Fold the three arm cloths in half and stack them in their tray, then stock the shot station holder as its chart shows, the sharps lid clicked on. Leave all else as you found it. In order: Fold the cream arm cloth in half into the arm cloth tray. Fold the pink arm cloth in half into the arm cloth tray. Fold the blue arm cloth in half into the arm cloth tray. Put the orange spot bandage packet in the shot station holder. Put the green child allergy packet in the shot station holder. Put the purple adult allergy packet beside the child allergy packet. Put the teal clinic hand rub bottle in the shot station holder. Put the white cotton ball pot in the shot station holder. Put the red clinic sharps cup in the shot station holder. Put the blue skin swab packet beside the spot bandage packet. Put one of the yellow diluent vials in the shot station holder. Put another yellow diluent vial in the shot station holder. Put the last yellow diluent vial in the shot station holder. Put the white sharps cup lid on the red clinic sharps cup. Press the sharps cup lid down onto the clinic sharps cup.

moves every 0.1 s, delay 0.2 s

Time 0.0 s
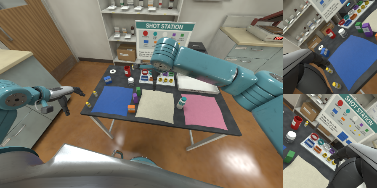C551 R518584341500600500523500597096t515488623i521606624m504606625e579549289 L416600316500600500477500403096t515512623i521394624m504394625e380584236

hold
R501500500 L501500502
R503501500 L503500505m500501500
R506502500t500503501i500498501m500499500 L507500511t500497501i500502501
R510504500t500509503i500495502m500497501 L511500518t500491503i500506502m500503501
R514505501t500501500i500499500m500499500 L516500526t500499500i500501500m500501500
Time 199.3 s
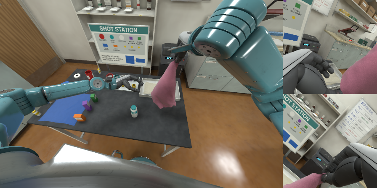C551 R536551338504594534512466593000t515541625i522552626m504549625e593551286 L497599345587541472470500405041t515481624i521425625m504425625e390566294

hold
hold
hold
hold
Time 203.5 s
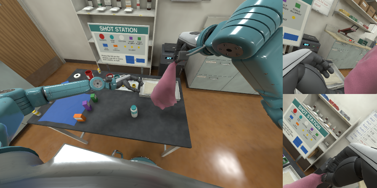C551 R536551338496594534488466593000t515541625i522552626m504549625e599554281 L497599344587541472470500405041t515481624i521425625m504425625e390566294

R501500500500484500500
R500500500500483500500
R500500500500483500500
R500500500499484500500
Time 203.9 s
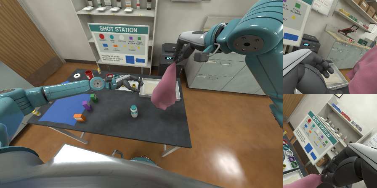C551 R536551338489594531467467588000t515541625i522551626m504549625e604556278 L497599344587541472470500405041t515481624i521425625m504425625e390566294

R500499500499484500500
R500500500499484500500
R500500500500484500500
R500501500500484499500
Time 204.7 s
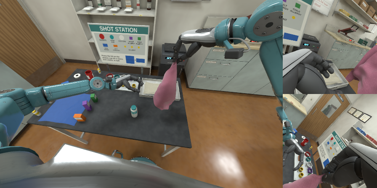C551 R535551337477595521430469564000t514541625i521551626m504549625e607557275 L497599345587541472470500405041t515481624i521425625m504425625e390566294

R500500501499484498500
R500500501500484497500
R500500501500484497500
R500500501499484497500
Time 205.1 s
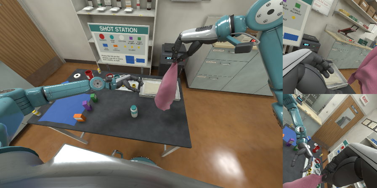C551 R535551337476596514416472546000t514541625i521551626m504549625e604556277 L497599345587541472470500405041t515481624i521425625m504425625e390566294

R500499500499484498500
R500500500499484498500
R500500501499484497500
R499500501500484497500
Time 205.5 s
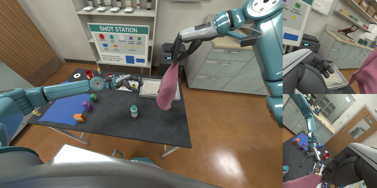C551 R535551337476597508406475525000t514541625i521551626m504549625e600553281 L497599345587541472470500405041t515481624i521425625m504425625e390566294

R499500501500485497500
R500500500499486497500
R500500500499487498500
R500500501499488498500
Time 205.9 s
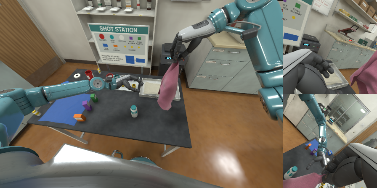C551 R535551337479598502402479503000t514541625i521551626m504549625e594549285 L497599344587541472470500405041t515481624i521425625m504425625e390566294

R500500501500489498500
R499499500500491499500
R500500500500493499500
R500500500500495499500
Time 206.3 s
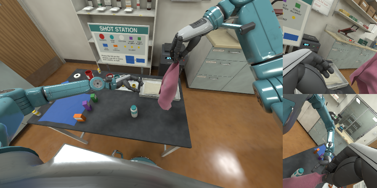C551 R535551337481598498403481486000t514541625i521551626m504549625e589545289 L497599345587541472470500405041t515481624i521425625m504425625e390566294

R500500500500496499500e498493501
Re502492500
hold
hold
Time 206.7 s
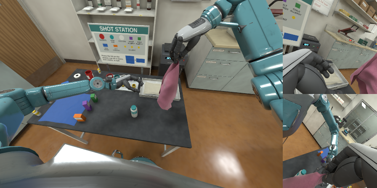C551 R535551337483598497404482479000t514541625i521551626m504549625e586543290 L497599345587541472470500405041t515481624i521425625m504425625e390566294

hold
hold
hold
hold
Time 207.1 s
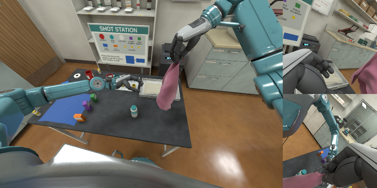C551 R535551337483598497404483479000t514541625i521551626m504549625e587541290 L497599344587541472470500405041t515481624i521425625m504425625e390566294

hold
hold
hold
hold
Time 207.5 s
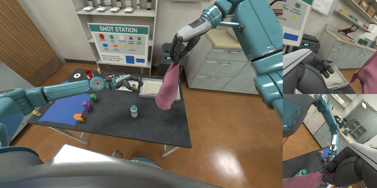C551 R535551337483598497404482479000t514541625i521551626m504549625e587541290 L497599345587541472470500405041t515481624i521425625m504425625e390566294

hold
hold
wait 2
R500500500502500500500
R500500500505501500500
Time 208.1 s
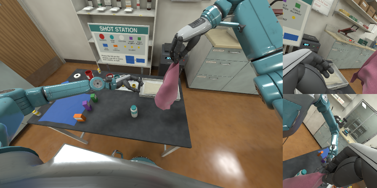C551 R535551337483598497404482479000t514541625i521551626m504549625e587541290 L497599345587541472470500405041t515481624i521425625m504425625e390566294

R500500499507501500500
R500500499509502500500
R500500500511503500500
R500500499513503500500
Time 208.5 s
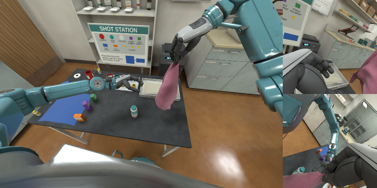C551 R535551337483598504404484479000t514541625i521551626m504549625e589543289 L497599345587541472470500405041t515481624i521425625m504425625e390566294

R500500499515503500500
R499501499516504500500
R499501499517504500500
R499501499517504499500
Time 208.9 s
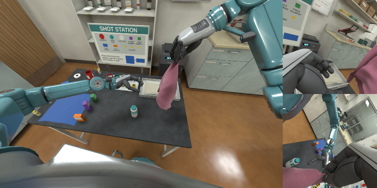C551 R535551338484596525403488481000t514541625i521551626m504549625e595547285 L497599345587541472470500405041t515481624i521425625m504425625e390566294

R500501499517504499500
R500501499517504500500
R499501499518504500500
R499502500518504500500
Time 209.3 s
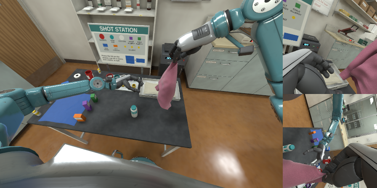C551 R535552338487587548401494485000t514542625i521551626m504549625e601552281 L497599345587541472470500405041t515481624i521425625m504425625e390566294

R499502500517504500500
R499502500517504500500
R499502499516504500500
R499501499514503499500
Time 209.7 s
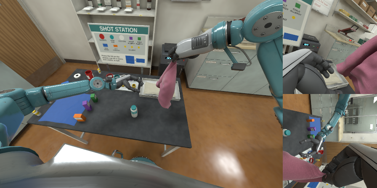C551 R534552339490574567401497489000t514542625i521551626m504549625e606557275 L497599345587541472470500405041t515481624i521425625m504425625e390566294

R500501500512502499500
R500502500510502500500
R500502500508502500500
R500500500506501500500
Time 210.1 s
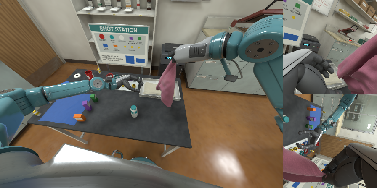C551 R534552340494556582400499494000t514542625i521551626m504549625e609562271 L497599345587541472470500405041t515481624i521425625m504425625e390566294

R499500500503501500500
hold
hold
hold
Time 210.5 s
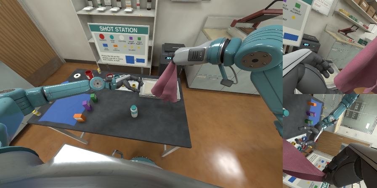C551 R534552340496550586400500495000t514542625i521551626m504549625e609565269 L497599345587541472470500405041t515481624i521425625m504425625e390566294

hold
R500500500
hold
hold
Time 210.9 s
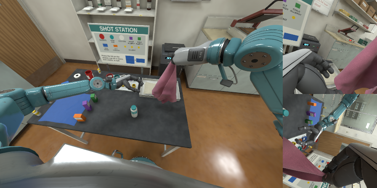C551 R534552340496550586400500496000t514542625i521551626m504549625e609565269 L497599345587541472470500405041t515481624i521425625m504425625e390566294

hold
hold
hold
hold
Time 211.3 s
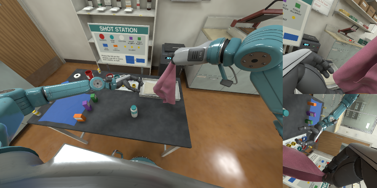C551 R534552340496551586400500496000t514542625i521551626m504549625e609565269 L497599345587541472470500405041t515481624i521425625m504425625e390566294

hold
hold
hold
hold
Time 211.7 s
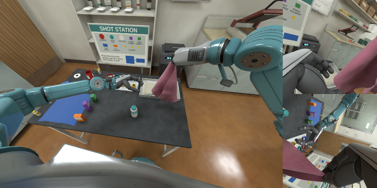C551 R534552340496551586400500496000t514542625i521551626m504549625e609565269 L497599345587541472470500405041t515481624i521425625m504425625e390566294

hold
hold
hold
hold
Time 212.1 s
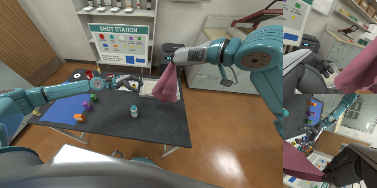C551 R534552340496551586400500496000t514542625i521551626m504549625e609565269 L497599345587541472470500405041t515481624i521425625m504425625e390566294

hold
hold
hold
hold
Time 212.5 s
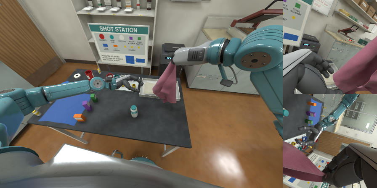C551 R534552340496551586400500496000t514542625i521551626m504549625e609565269 L497599345587541472470500405041t515481624i521425625m504425625e390566294

hold
hold
hold
hold
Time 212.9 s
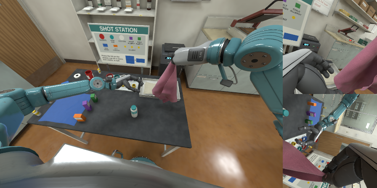C551 R534552340496551586400500496000t514542625i521551626m504549625e609565269 L497599345587541472470500405041t515481624i521425625m504425625e390566294

hold
hold
hold
hold
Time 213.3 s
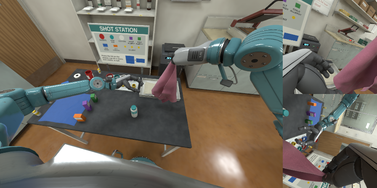C551 R534552340496551586400500496000t514542625i521551626m504549625e609565269 L497599345587541472470500405041t515481624i521425625m504425625e390566294

hold
hold
hold
hold
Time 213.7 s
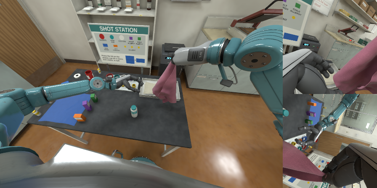C551 R534552340496551586400500496000t514542625i521551626m504549625e609565269 L497599345587541472470500405041t515481624i521425625m504425625e390566294

hold
hold
hold
hold
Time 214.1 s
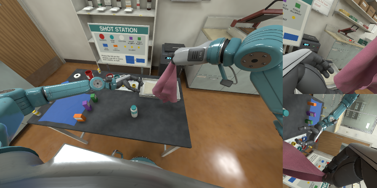C551 R534552340496551586400500496000t514542625i521551626m504549625e609565269 L497599345587541472470500405041t515481624i521425625m504425625e390566294

hold
hold
hold
hold
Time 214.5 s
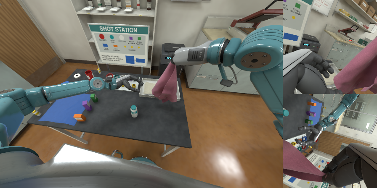C551 R534552340496551586400500496000t514542625i521551626m504549625e609565269 L497599345587541472470500405041t515481624i521425625m504425625e390566294

hold
hold
hold
hold
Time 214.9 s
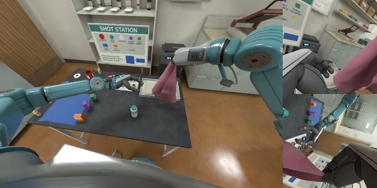C551 R534552340496551586400500496000t514542625i521551626m504549625e609565269 L497599345587541472470500405041t515481624i521425625m504425625e390566294

hold
hold
hold
hold
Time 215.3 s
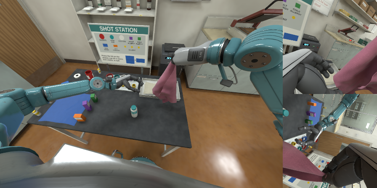C551 R534552340496551586400500496000t514542625i521551626m504549625e609565269 L497599345587541472470500405041t515481624i521425625m504425625e390566294

hold
hold
hold
hold
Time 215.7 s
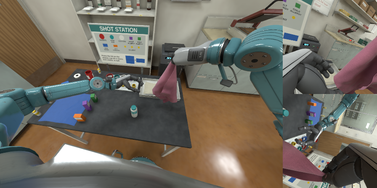C551 R534552340496551586400500496000t514542625i521551626m504549625e609565269 L497599345587541472470500405041t515481624i521425625m504425625e390566294

hold
hold
hold
hold
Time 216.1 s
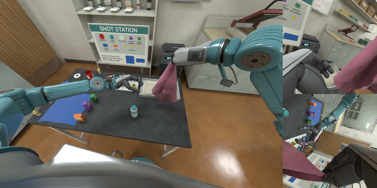C551 R534552340496551586400500496000t514542625i521551626m504549625e609565269 L497599345587541472470500405041t515481624i521425625m504425625e390566294

hold
hold
hold
hold
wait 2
